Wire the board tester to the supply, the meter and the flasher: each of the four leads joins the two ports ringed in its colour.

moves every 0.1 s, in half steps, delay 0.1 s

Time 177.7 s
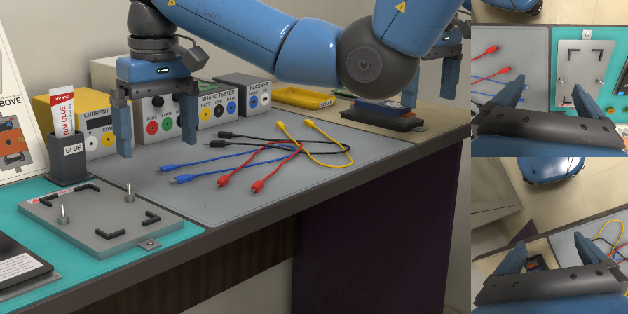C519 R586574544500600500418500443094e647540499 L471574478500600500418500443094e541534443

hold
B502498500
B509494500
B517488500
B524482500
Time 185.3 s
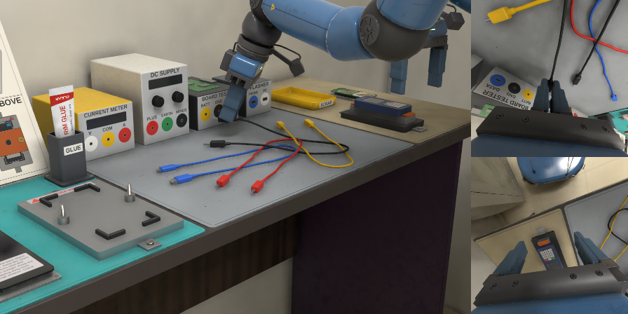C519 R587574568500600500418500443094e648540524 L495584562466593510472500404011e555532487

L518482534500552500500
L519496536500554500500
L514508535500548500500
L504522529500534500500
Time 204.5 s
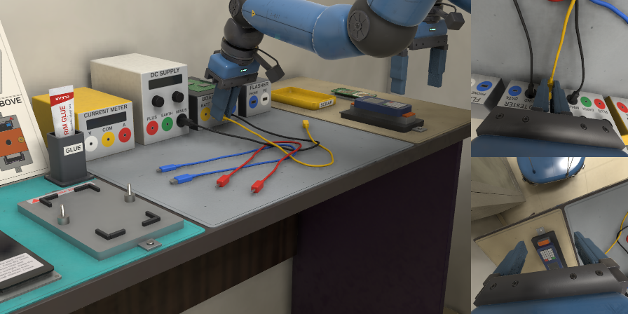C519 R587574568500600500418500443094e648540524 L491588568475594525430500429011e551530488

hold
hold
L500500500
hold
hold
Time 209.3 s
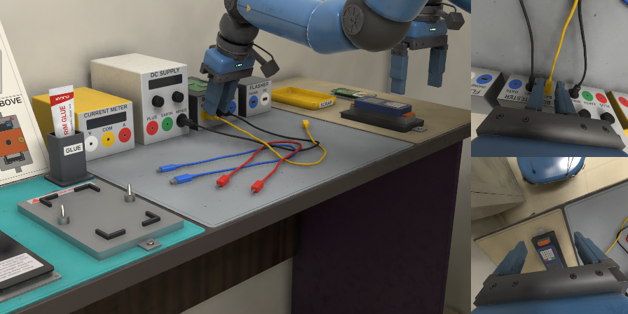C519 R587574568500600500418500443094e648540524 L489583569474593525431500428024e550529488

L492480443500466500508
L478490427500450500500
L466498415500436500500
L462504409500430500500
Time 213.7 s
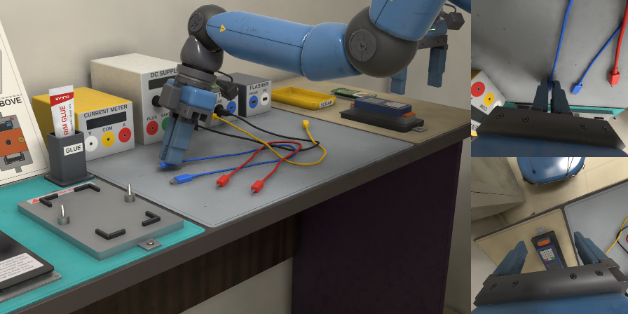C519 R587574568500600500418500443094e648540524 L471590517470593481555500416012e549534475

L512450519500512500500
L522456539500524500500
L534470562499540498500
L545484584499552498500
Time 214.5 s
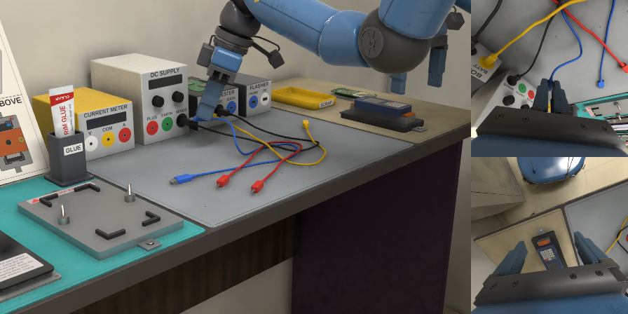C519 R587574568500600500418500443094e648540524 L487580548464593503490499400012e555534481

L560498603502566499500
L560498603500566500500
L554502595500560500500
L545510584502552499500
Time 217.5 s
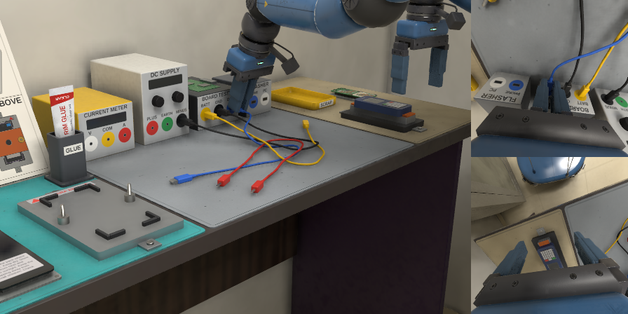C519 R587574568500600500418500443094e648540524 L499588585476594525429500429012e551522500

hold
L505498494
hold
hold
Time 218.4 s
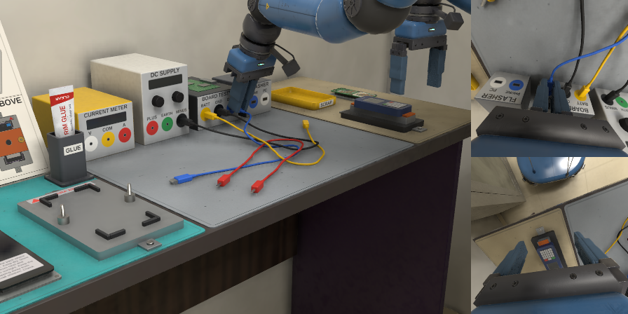C519 R587574568500600500418500443094e648540524 L500588584475593526429500430025e552524499

hold
hold
hold
hold
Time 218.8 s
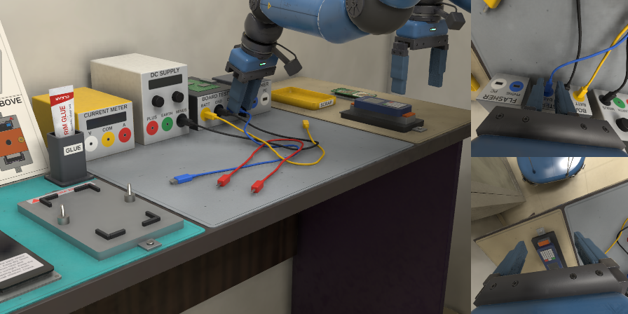C519 R587574568500600500418500443094e648540524 L500588584475593526429500430025e552524499

hold
L500498500
hold
hold
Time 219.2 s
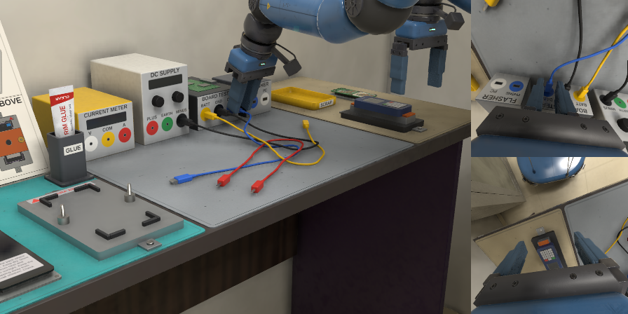C519 R587574568500600500418500443094e648540524 L500588584475593526429500430025e552524499

hold
L503496498
L508488494
L514478489500502500500
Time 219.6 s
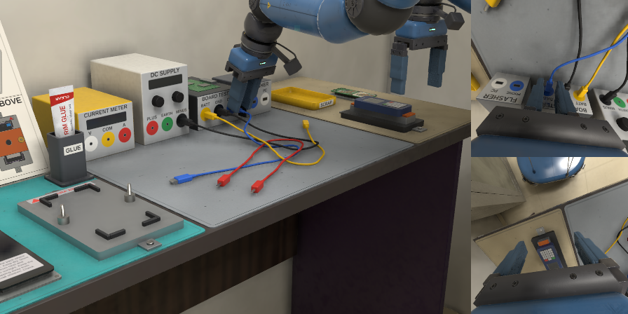C519 R587574568500600500418500443094e648540524 L501586583475593526429500430025e552524498

L522470483500506500500
L540474483500518500500
L556482485500534500506
L573494490500550500500
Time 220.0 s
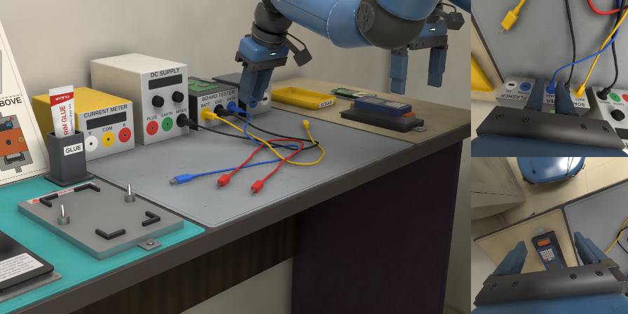C519 R587574568500600500418500443094e648540524 L509581580479593529419500441025e557530492

L585504494500562500500
L588510494500566500500
L582514493500564500500
L564516495500550500500
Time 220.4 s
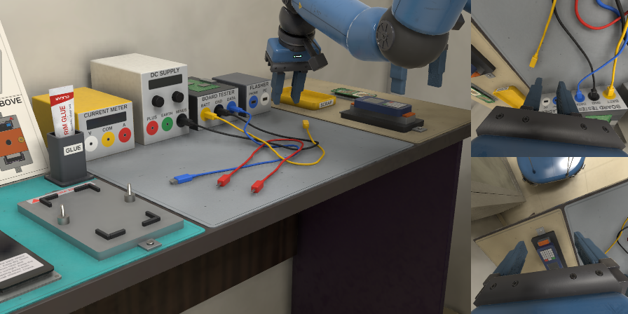C519 R587574568500600500418500443094e648540524 L530583579496593536401500490031e563534485

L545516496500534500500
L524514499500518500500
L509510498499506498500
L502506499
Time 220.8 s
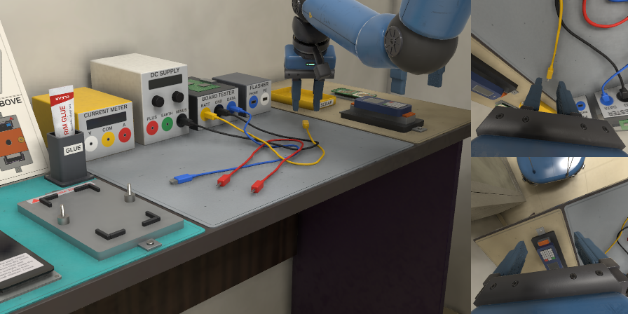C519 R587574568500600500418500443094e648540524 L534586579501593536400500502031e564535484

L498502501500500500500
hold
L499498498
hold
hold
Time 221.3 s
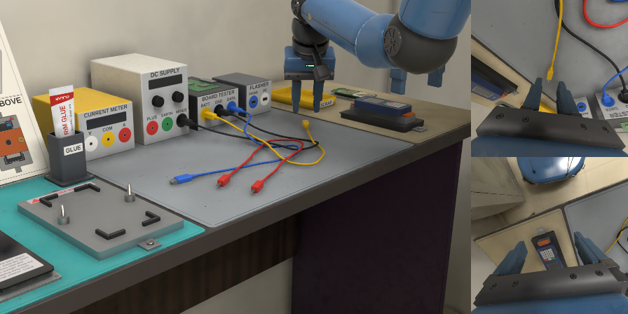C519 R587574568500600500418500443094e648540524 L534586579501593536400500502031e564535484

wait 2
L502506499
L502512499
L502520499
L502526499
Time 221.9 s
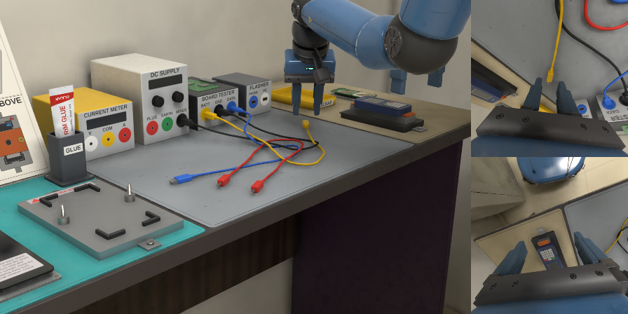C519 R587574568500600500418500443094e648540524 L534590579501593536400500502031e564535483

L502526499
L500522500
L500516500
L500508500
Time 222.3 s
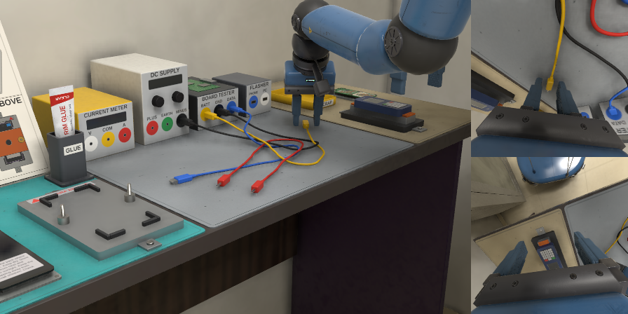C519 R587574568500600500418500443094e648540524 L534594579501593536400500502031e564535483

hold
L499500498
L499500498500500500469
L500500500
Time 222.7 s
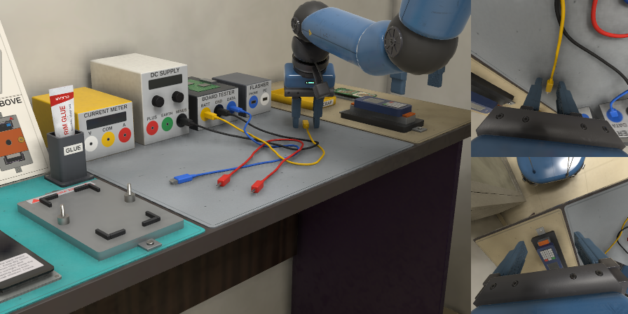C519 R587574568500600500418500443094e648540524 L534594578501593536400500502031e564535483

hold
hold
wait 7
L500498497
hold
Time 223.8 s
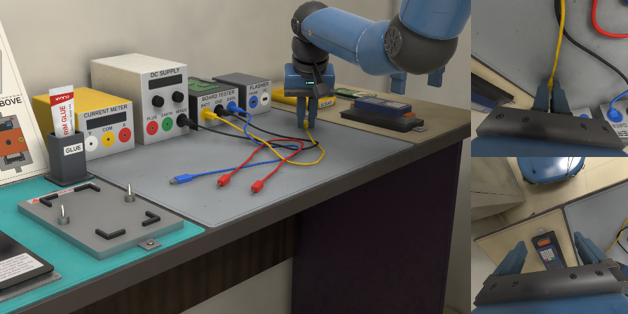C519 R587574568500600500418500443094e648540524 L534594579501593536400500502011e564535483

hold
hold
L500492500
L500482500
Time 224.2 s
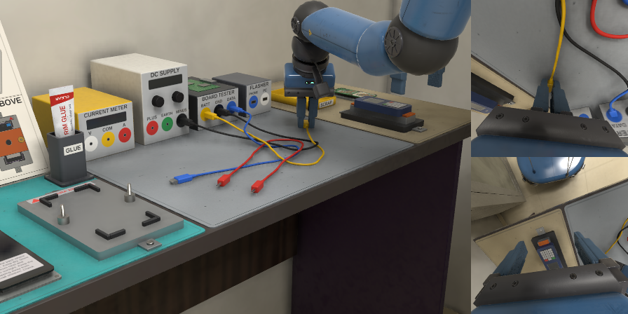C519 R587574568500600500418500443094e648540524 L534594578501593536400500502011e564535483

L500466500
L495454496500498500500
L480450487500494500500
L464456475500490500500
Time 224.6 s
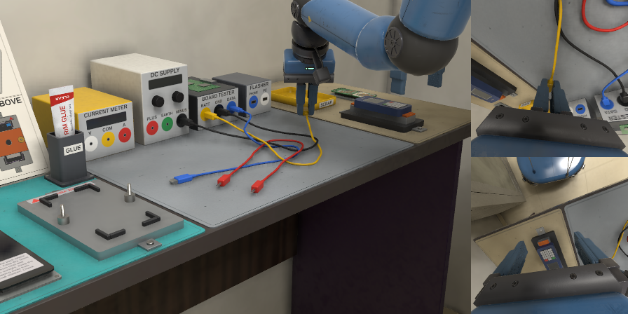C519 R587574568500600500418500443094e648540524 L531583576499593536400500498011e564536482

L440470460500484500500
L419484448500478500500
L406494441500474500500
L400498437500472500500
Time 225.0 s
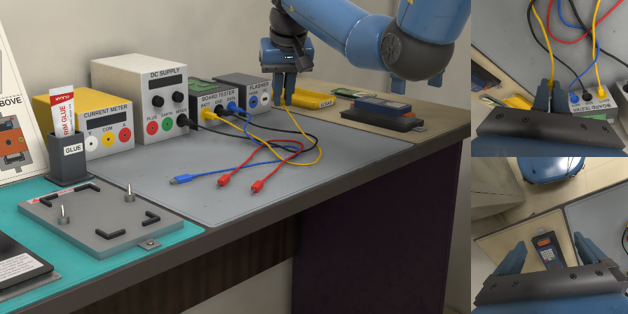C519 R587574568500600500418500443094e648540524 L516580566494593536401500484011e560537478

L399498436498472501500
L399498435498472501500
L399498436500472500500
L401498434500472500500
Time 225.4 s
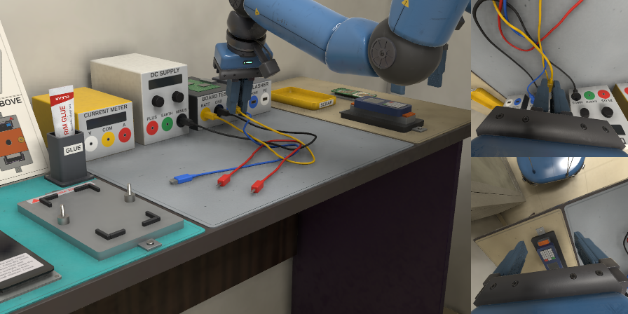C519 R587574568500600500418500443094e648540524 L494580551487593534407501463011e555537474

L401498434498472501500
L401498434498472501500
L399498436498472501500
L402500436501472502500
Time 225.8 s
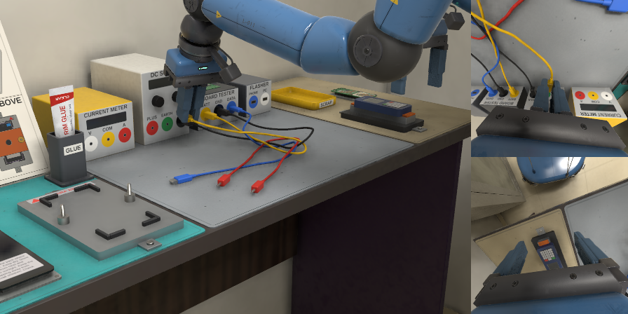C519 R587574568500600500418500443094e648540524 L471580536481594530417500444011e547535472

L408502441501474502500
L420510453498478501500
L438520471498484501500
L456528488498490501500
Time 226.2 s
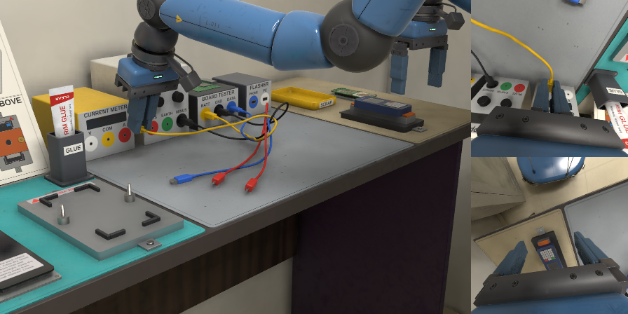C519 R587574568500600500418500443094e648540524 L453584526475593526428500430011e538531471

L471528502
L484522509
L492512509501500502500
L496504505
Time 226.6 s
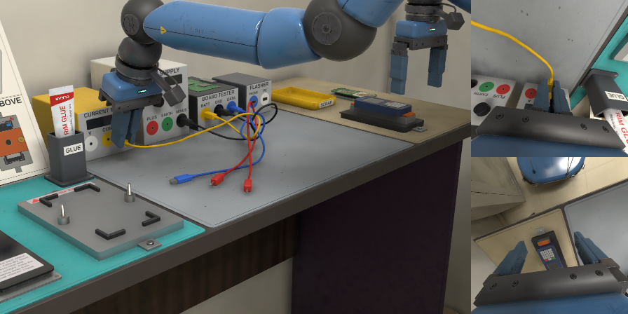C519 R587574568500600500418500443094e648540524 L449588527475593525429500430011e534528473

L500500503
hold
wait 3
L498498501
L497498502
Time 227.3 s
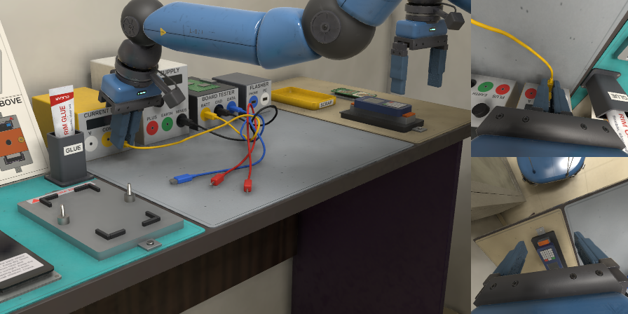C519 R587574568500600500418500443094e648540524 L449588527474593525429500430011e534528474

L495500506
L493500510
L490500513
L486500515
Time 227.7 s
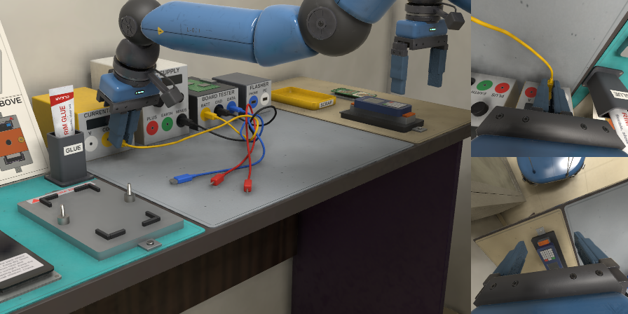C519 R587574568500600500418500443094e648540524 L447588529474593525429500430011e531526475

L482498519
L481498522503500500500
L483498520
L478498521
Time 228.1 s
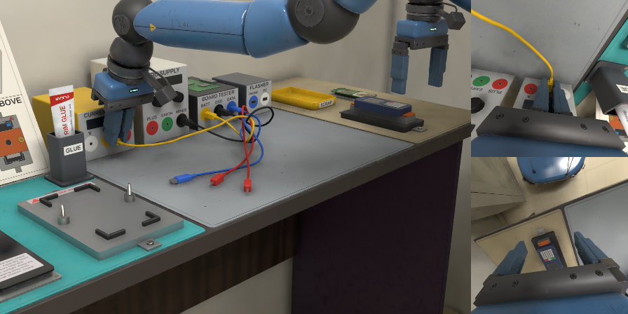C519 R587573568500600500418500443094e648540524 L446588531476594525429500429011e528522477

hold
L482498519
hold
hold
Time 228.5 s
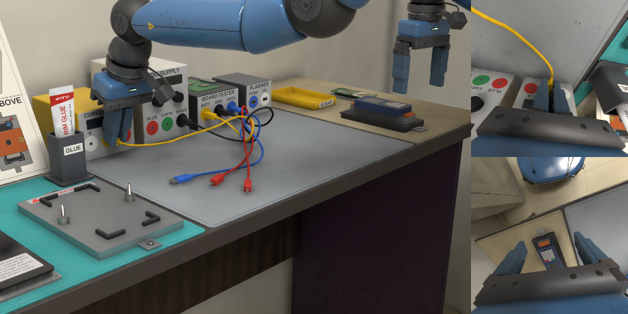C519 R587573568500600500418500443094e648540524 L445588531476594524429501429011e527522478

L485498516
L488498514
L493498508
L501498502
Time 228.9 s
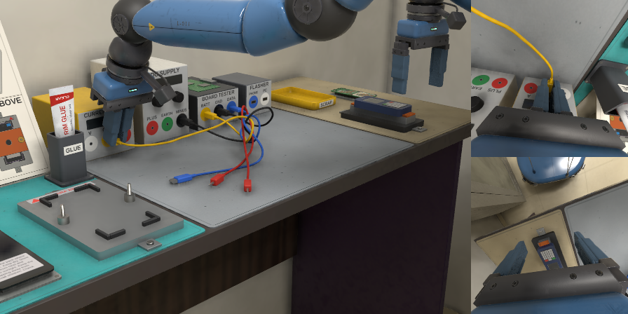C519 R587574568500600500418500443094e648540524 L445588531475594525429500429011e528523477

L504498499
L508498497
hold
hold
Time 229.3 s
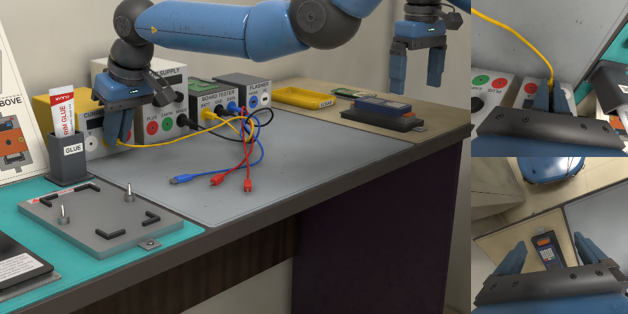C519 R586574569500600500418500443094e648540524 L445588531474593526429500429011e530525476

L508498497499502498513
hold
hold
hold
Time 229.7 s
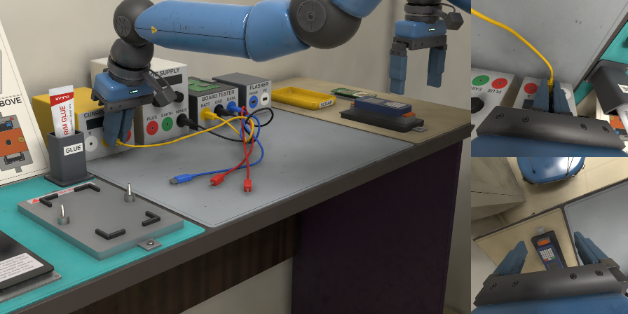C519 R586574569500600500418500443094e648540524 L445588531474593526429500429011e530525476

hold
L503496498
hold
hold
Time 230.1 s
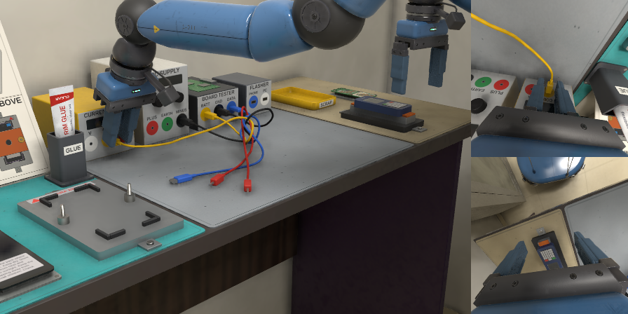C519 R587574568500600500418500443094e648540524 L446588530475593526429500430024e530525476

hold
hold
L503492498
L507486492
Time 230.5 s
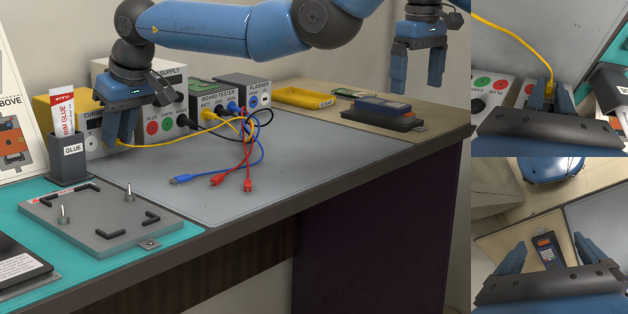C519 R587574568500600500418500443094e648540524 L446587530475593526429500430024e530525476

L515478486500498500500
L521472482501492502500
L528472477501480502500
L535478474501466502507
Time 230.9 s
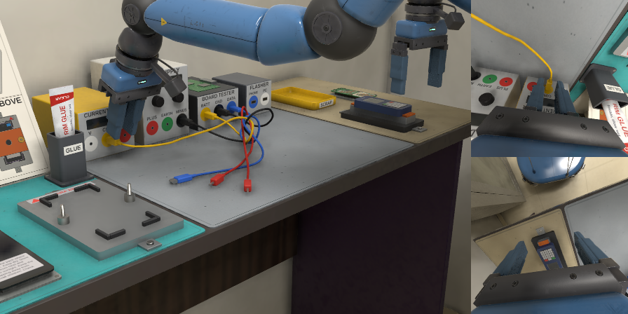C519 R587574568500600500418500443094e648540524 L451582526472593524435500424024e537530472

L541488472501450502500
L546498468502436503500
L549502468501430504500
L550504467501428504500
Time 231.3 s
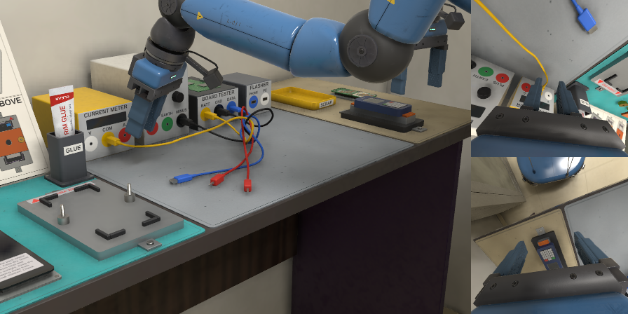C519 R587574568500600500418500443094e648540524 L461581520462592510474500403031e549536469

L550504467501428504500
L552504466501428504500
L555504466500428503500
L555504466498428504500
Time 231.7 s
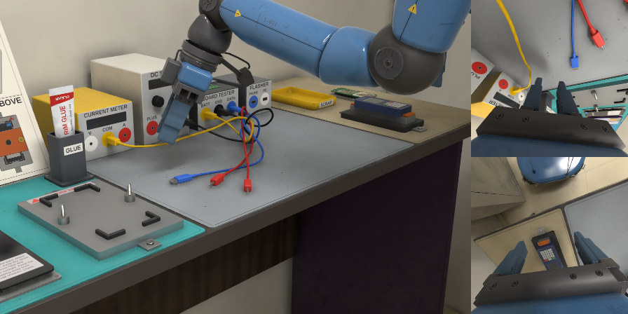C519 R587574568500600500418500443094e648540524 L473581512459591488529500404031e556539467

L555504466498428504500
L556504468498428504500
L556506471497430502500
L552508473497436502500
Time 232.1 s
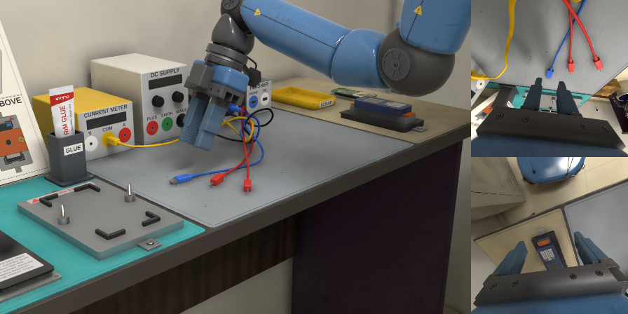C519 R587574568500600500418500443094e648540524 L485583505469589466575500433031e559539468

L542510479498450501500
L528512484498466501500
L516512491499482498500
L508510497499492498500
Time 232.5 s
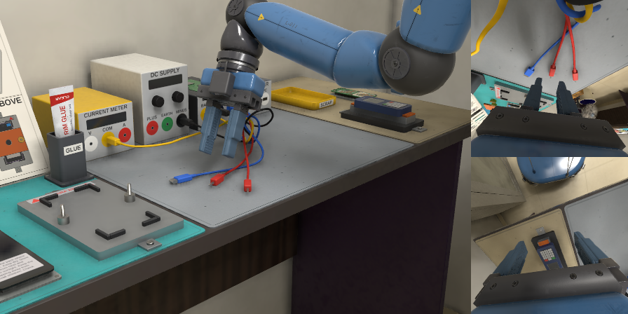C519 R587574568500600500418500443094e648540524 L492585502479588458590500456031e559539469

L502504499500498500500
hold
hold
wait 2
L498506501
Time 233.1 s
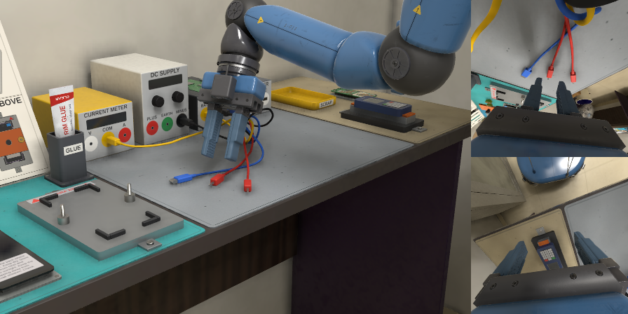C519 R587574568500600500418500443094e648540524 L492586502480588458590500457031e559539469

L498512501
L500520500500502500500
L500526500
L500526500500502500500
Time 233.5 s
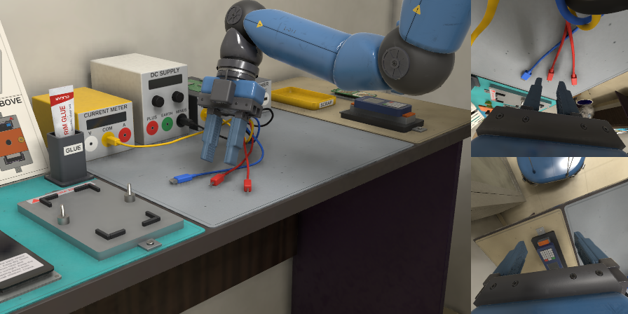C519 R587574568500600500418500443094e648540524 L492589502480588458590500457031e559539469

L500522500
L500516500
L500510500
hold
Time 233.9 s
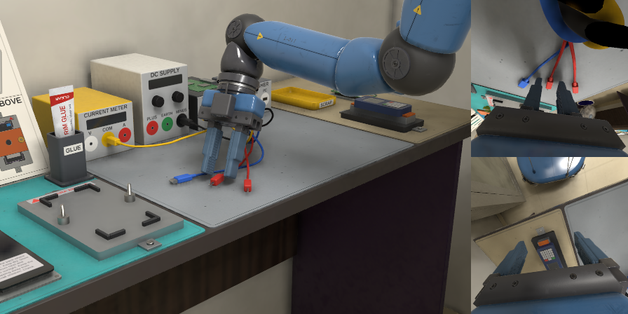C519 R587574568500600500418500443094e648540524 L492594502479588458590500456031e559539469

hold
L500500500500500500469
hold
hold
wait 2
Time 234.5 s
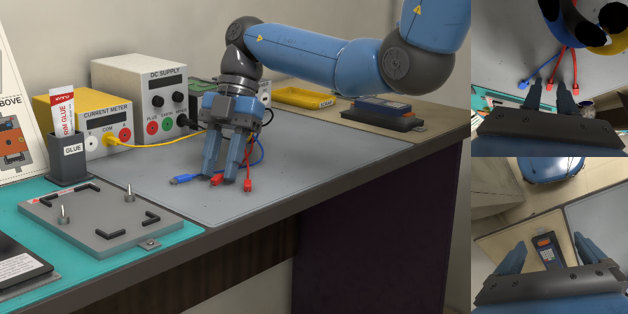C519 R587574568500600500418500443094e648540524 L492594502479588458590500456021e559539469

hold
hold
hold
L502492499
L502480499
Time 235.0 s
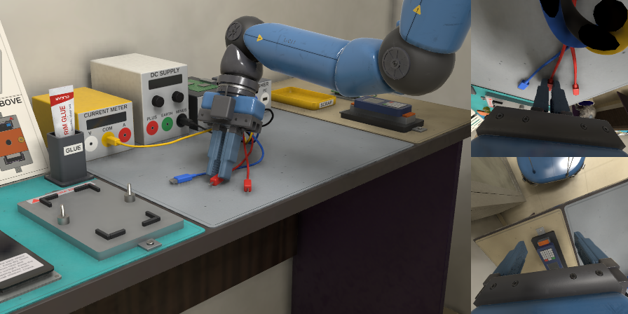C519 R587574568500600500418500443094e648540524 L492594502479588458590500456011e559539469

L500466500500502500500
L498454504500504500500
L493450510500514500500
L487454520500528500500
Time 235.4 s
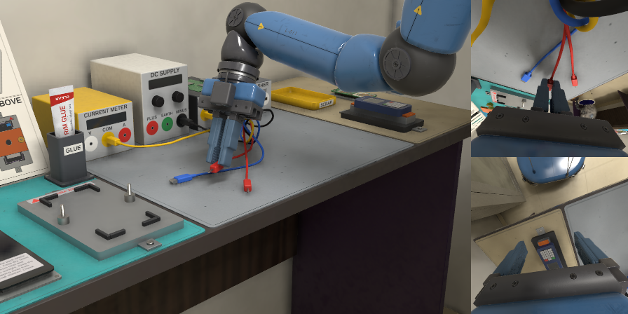C519 R587574568500600500418500443094e648540524 L492586503478588459588500453011e559539469

L477470532500546500500
L471486544500562500500
L468494551500572500500
L466498555500576500500
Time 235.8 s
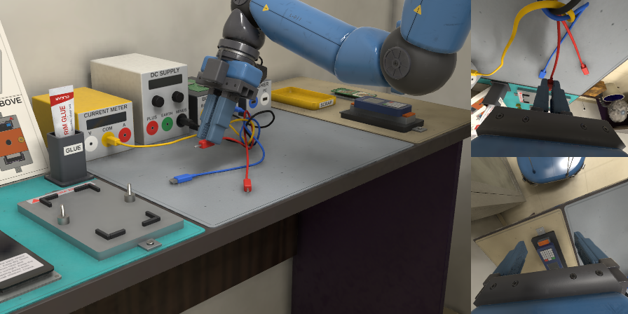C519 R587574568500600500418500443094e648540524 L485580512462588473558500419011e560539469

L466498555500578500500
L468498554500578500500
L469498556501578502500
L470498557501578502500
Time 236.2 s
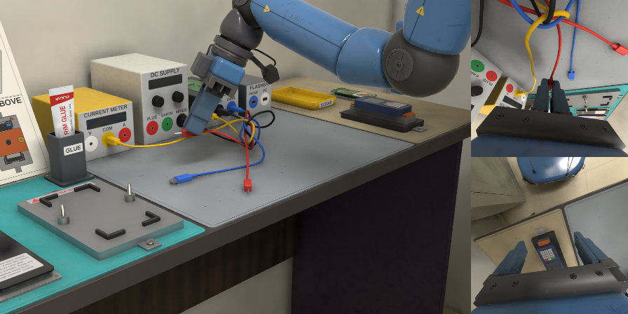C519 R587574568500600500418500443094e648540524 L479580523454588495509500400011e560539468

L473498558500576500500
L475500556502576499500
L476504551502570499500
L479510546500560500500
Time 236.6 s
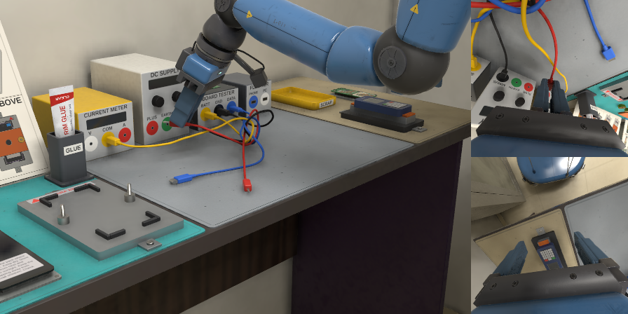C519 R587574568500600500418500443094e648540524 L472580535459588522453500412011e555538469

L482520539500544500500
L482528529500528500500
L486528521500514500500
L488524514
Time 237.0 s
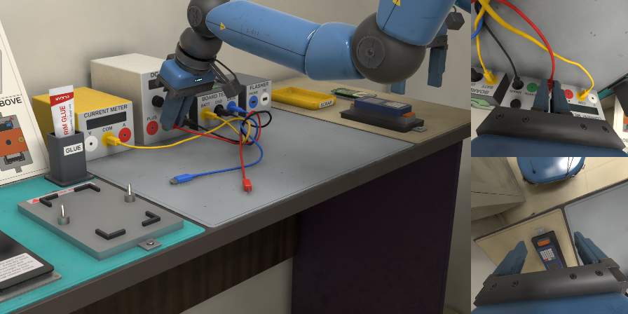C519 R587574568500600500418500443094e648540524 L468585543467588533430500429011e549535473

L493514508
L495504504
L498500501
hold
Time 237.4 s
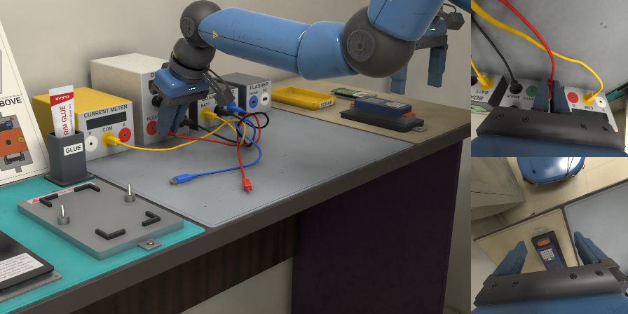C519 R587574568500600500418500443094e648540524 L466588545467588533429500429011e547534474

hold
hold
hold
L498500501
L497500502
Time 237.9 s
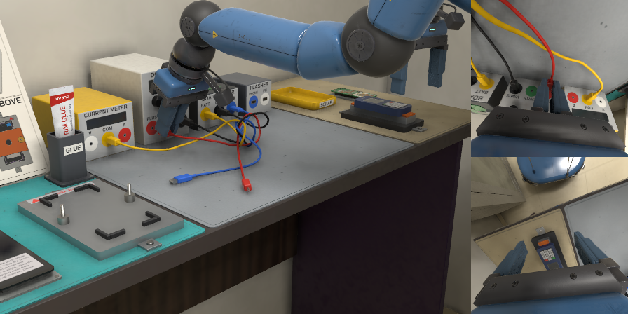C519 R587574568500600500418500443094e648540524 L466588545467588533429500429011e547534474

L494498505
L492498509
L487498512
L486500515
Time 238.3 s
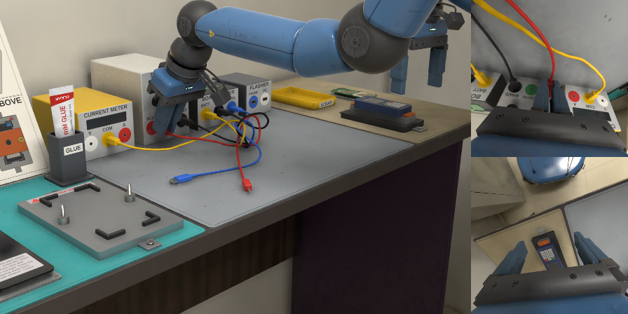C519 R587574568500600500418500443094e648540524 L464588547467588533429500429011e545533476

L482500519
L478500521
L480500520501502502500
L480500520
